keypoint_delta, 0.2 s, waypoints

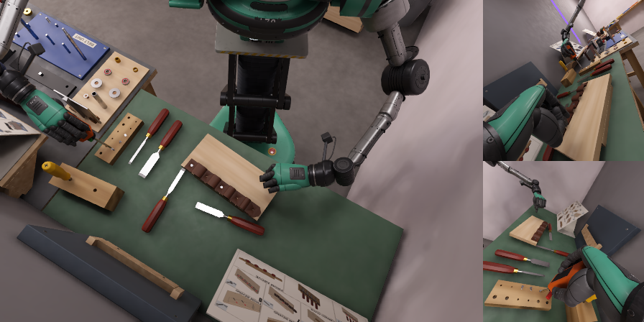R -415 727 349, 29 96 -1, 68 -22 -70, 31, tips 16 17 124, 21 59 124, 5 67 125, -13 62 121, -28 84 110. L 100 804 227, -50 87 0, 87 50 1, 0, tips 21 -44 81, 18 -48 125, 6 -44 74, -10 -40 66, -22 -39 60. Base. Camera 1732, 3 94 33, 100 -4 0

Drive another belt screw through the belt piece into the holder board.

R501498499510498489489505510t501538487i499486494m501481490r501495498 L500500500t500500500i499500500r500500500l500500500 B500500500
